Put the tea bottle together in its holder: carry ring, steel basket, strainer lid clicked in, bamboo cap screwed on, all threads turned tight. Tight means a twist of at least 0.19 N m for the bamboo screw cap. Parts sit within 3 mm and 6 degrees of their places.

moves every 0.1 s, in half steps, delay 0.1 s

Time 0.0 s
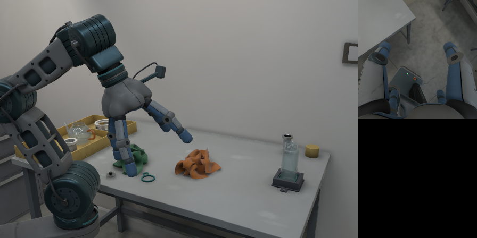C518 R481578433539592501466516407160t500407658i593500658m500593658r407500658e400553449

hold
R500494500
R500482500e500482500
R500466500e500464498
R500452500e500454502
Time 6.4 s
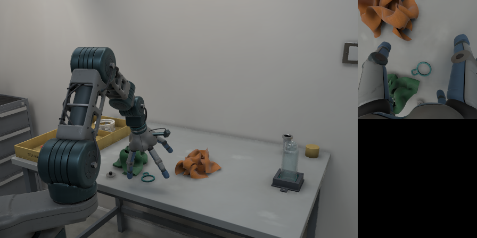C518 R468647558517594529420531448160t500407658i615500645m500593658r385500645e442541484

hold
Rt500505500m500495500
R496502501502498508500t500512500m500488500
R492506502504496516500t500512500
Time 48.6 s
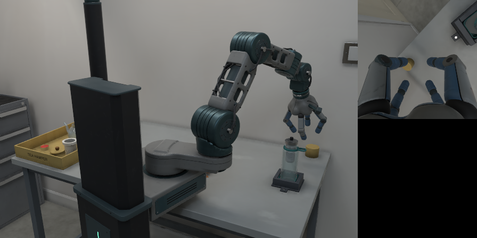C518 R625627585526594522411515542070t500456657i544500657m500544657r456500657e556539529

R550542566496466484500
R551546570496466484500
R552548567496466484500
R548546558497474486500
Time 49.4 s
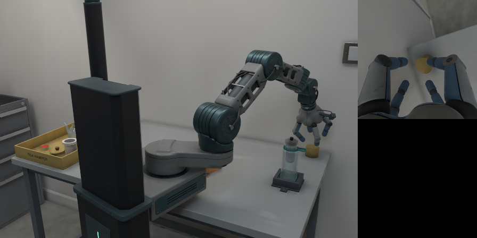C518 R641642605531591528405529510070t500456657i544500657m500544657r456500657e569554545

hold
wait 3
R500500498
hold
hold
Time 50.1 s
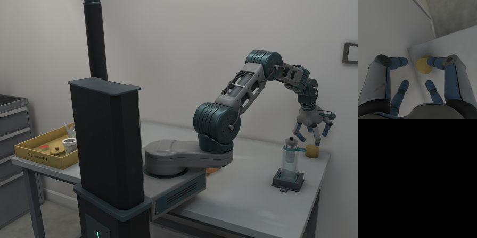C518 R641642605532591528405530510070t500456657i544500657m500544657r456500657e569554545

hold
R500520500
R500538500e509524502
R500552500
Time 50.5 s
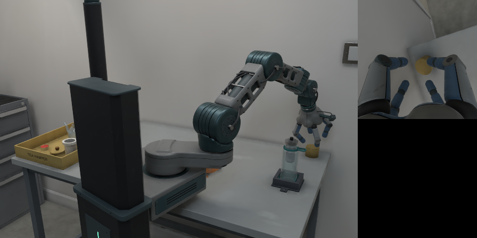C518 R641646605531591528405530510070t500456657i544500657m500544657r456500657e570556546

R500554500t500505500i495500500m500495500r505500500
R498552500
R498544500t500505500i495500500m500495500r505500500
R500526498t500503499i496500499m500495499r505500499
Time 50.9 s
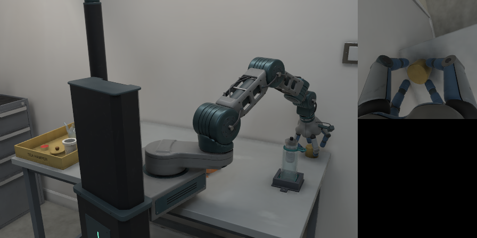C518 R641656605531591528405530510062t500460657i541500657m500541657r459500657e572560547

Rt500501500i499500500m500499500r501500500
R500500498499500502500
R497498497495500505500
R494498493490500511500
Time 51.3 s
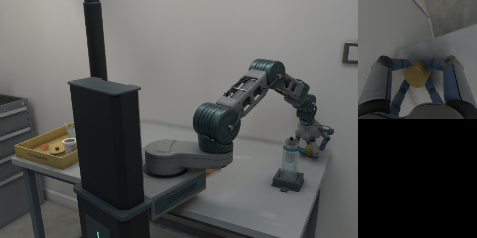C518 R641658604530592527405528510059t500461657i539500657m500539657r461500657e573562548

R489498490487500514500
R488498486484500518500
R486496485481500521500
R485496483479500522500
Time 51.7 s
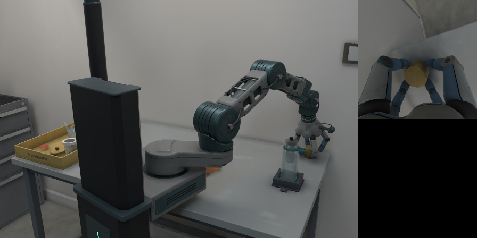C518 R638657601518597516402517507059t500461657i539500657m500539657r461500657e574563551

R483498484479500522500
R486498485483500521500
R489498488486500518500
R494498491488500511500
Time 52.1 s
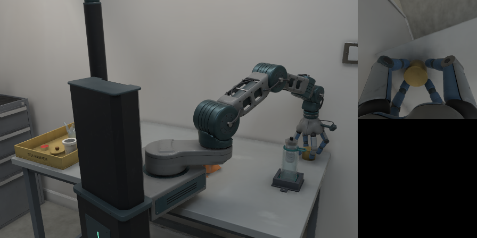C518 R635657598505600505400505506059t500461657i539500657m500539657r461500657e576566555

R495500495492500508500
hold
hold
hold
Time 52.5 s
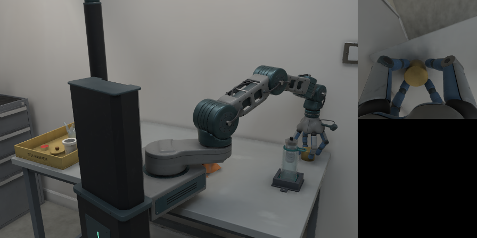C518 R634657597500600500400500506059t500461657i539500657m500539657r461500657e578569558

R502500501
R505500503t500505500i495500500m500495500r505500500
hold
Rt500505500
Rt500499500i495500500m500501500r499500500
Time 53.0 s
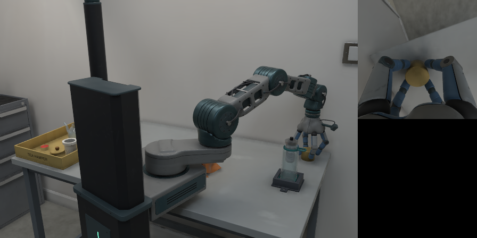C518 R634657598500600500400500506053t500464657i536500657m500536657r464500657e578570558

Rt500503499i497500499m500496499r504500499
Rt500506498i492500497m500491497r509500497
Rt500509497i489500496m500486495r515500495
Ri488500496
Ri489500496r513500496
Rm500488496
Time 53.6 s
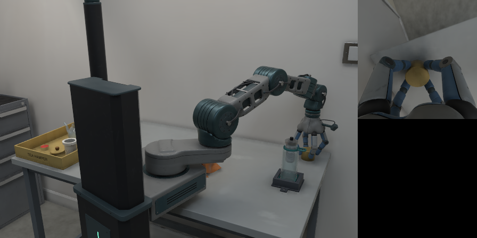C518 R635657597500600500400500506050t500466657i534500657m500535657r465500657e578570558

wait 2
R498472499501500498500
R497442495503500495500
R487414481507498488500
R476404469514496480500
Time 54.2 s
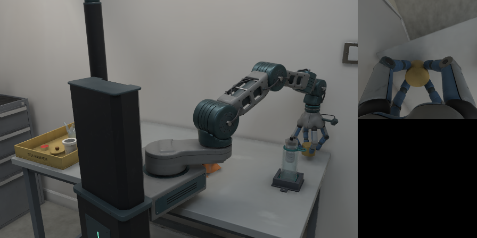C518 R634649597503600502400503506050t500466657i534500657m500535657r465500657e576566556

R466402453516494473500
R459408442516492473500
R453418436511492477500e415422398
R449424430506492482500
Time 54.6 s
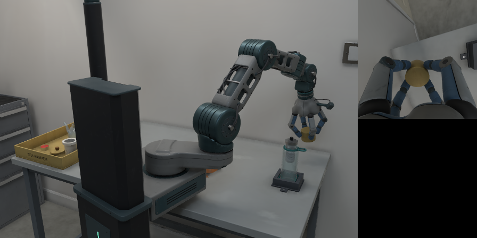C518 R627629587522597514402522502050t500466657i534500657m500535657r465500657e562544539

R447430427501490489500
R446436425495490497500
R445444421492490502500
R444450417489490505500
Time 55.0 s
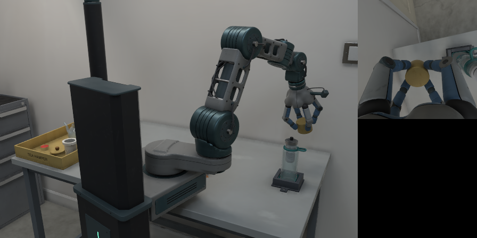C518 R616614571529595516405529496050t500466657i534500657m500535657r465500657e545532520

R442456416486490512500
R445464419482488519500
R451478428482490527500
R458492438482492533500
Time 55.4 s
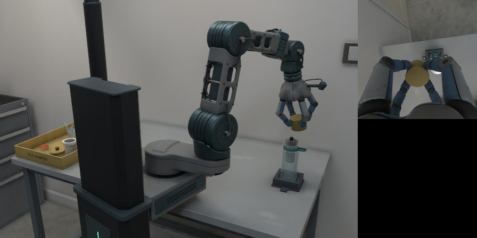C518 R602605552517598507403518485050t500466657i534500657m500535657r465500657e533527507

R472508453485494531500
R483520471490496525500
R492516485
R497506495
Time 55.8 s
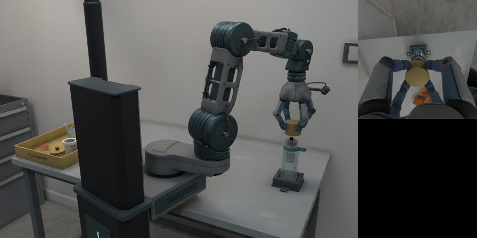C518 R598608545501600500402501481050t500466657i534500657m500535657r465500657e536528507

hold
hold
hold
hold
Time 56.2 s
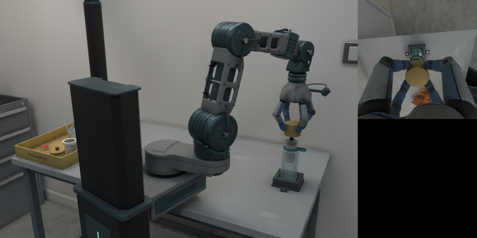C518 R597608544500600500402500481050t500466657i534500657m500535657r465500657e537528508

R500506502
R500512502m499488496
R500516502m499488496
R500516502m499488496
R500518500m499488496
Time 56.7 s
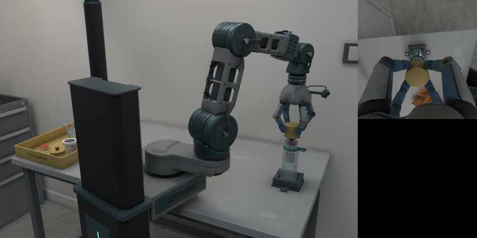C518 R598610545500600500402500481050t500466657i534500657m500535657r465500657e538529508

R500520500m499488496
R500520500m499488496
R500520500m498488496
R500520500m498488496
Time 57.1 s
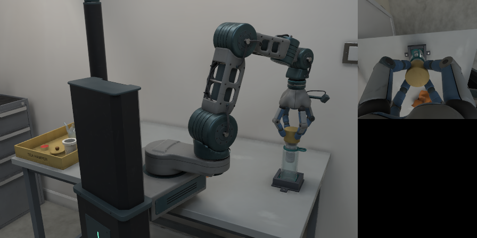C518 R598614545500600500402500481050t500466657i534500657m500535657r465500657e538529509

R500518500500506500500m498488496
R500510500500544500500m498488496
R500504500500586500500m498488496
R500502500500608500500m498488496e500502498
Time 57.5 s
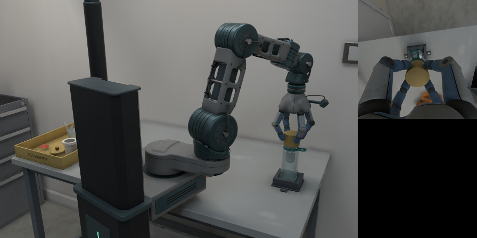C518 R598617545500600500400500493050t500466657i534500657m500535657r465500657e539529509

R500502500500612500500m498488496
R500502500500612500500m498488496
R500502500500612500500m498488496
R500502502500612500500m498488496
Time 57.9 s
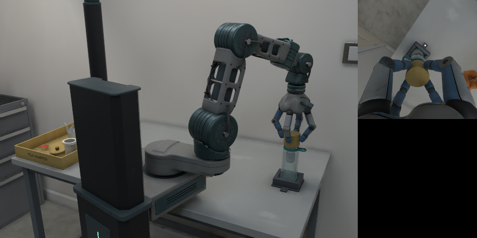C518 R597618545500600500426500567050t500466657i534500657m500535657r465500657e539529510

R500502502500612500500m498488496
R500502502500612500500m498488496
R500502502500610500500m498488496
R500502500500610500500m498488496
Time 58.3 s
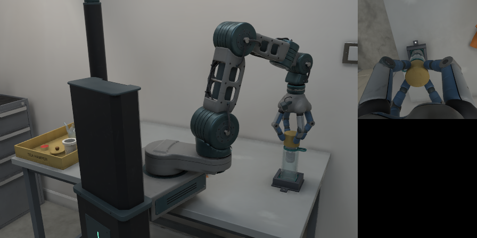C518 R597618545500600500499500600050t500466657i534500657m500535657r465500657e538528511

R500502500500612500500m498488497
R500502502500612500500m498488497e501500504
R500502502502610500500m498488497
R500504500502610500500m498488496
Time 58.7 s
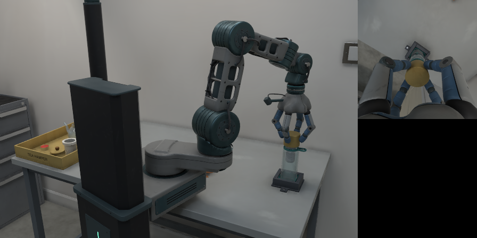C518 R597618545500600500579500562050t500466657i534500657m500535657r465500657e538528513

R500502502500612502500m498488496
R502502501500612502500m498488496
R502504500500612500500m498488496
R500502500500612500500m498488496
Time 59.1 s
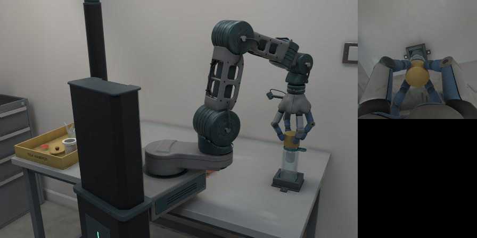C518 R598618545500600500600500495050t500466657i534500657m500535657r465500657e537527515

R500502500500610500500m498488496
R502502500500610500500m498488496e498498507
R500502500500612500500m498488496
R500502500502612500500m498488496
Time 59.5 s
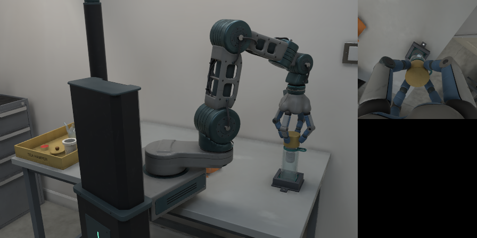C518 R598618545500600500565500424050t500466657i534500657m500535657r465500657e536527517

R500502500500612500500m498488496
R500502500500610500500m498488496
R500502500500610500500m498488496
R500502500500612498500m498488496e495500512
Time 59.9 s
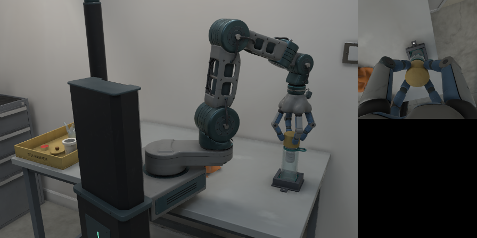C518 R598618545499600500489500401050t500466657i534500657m500535657r465500657e535527521

R500502500500604498500m498488496
R500502500500566500500m498488496
Rm498488496
Rm498488496
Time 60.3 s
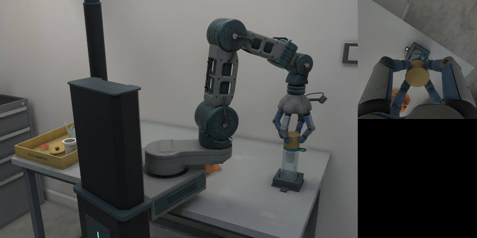C518 R597618545500600500427500431050t500466657i534500657m500535657r465500657e534527523

Rm498488496
Rm498488496
R500502500500500500500t500504499i495500498m499494498r507500498
R500502500500502500500t500499500i499500500m500499500r499500500
R500502500500502500500t500498500i502500500m500502500r498500500
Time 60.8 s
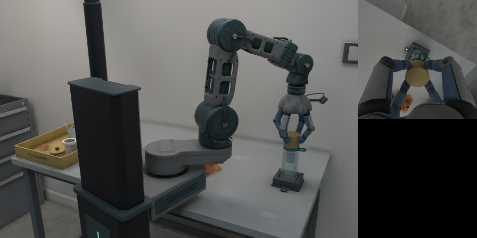C518 R598618545500600500426500432051t500465657i535500657m500535657r465500657e534527523

Rt500496500i504500500m500504500r496500500
R500502502500476500500t500496500i505500500m500505500r496500500
R500500502500432500500
R502500500500398500500t500497500i503500500m500503500
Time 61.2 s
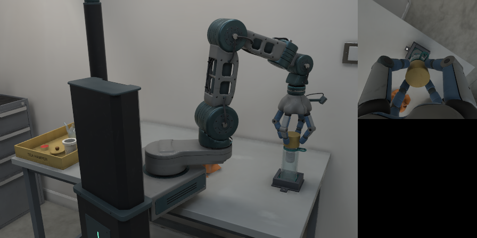C518 R598619545500600500442500418060t500461657i539500657m500540657r460500657e535527523

R500500498500388500500r498500500
R500500500500388500500
R500500500500388500500i501500500
R500500500500386500500e507502478
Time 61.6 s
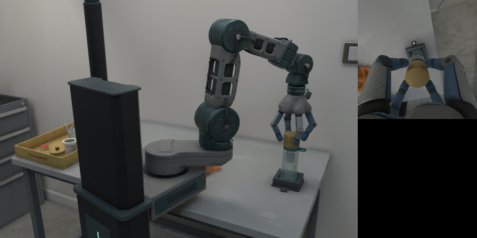C518 R598619545500600499521499402063t500459657i541500657m500541657r459500657e536527520

R500500500502386500500
R500500498502388500500
R500500500500388500500
R500500502498388500500
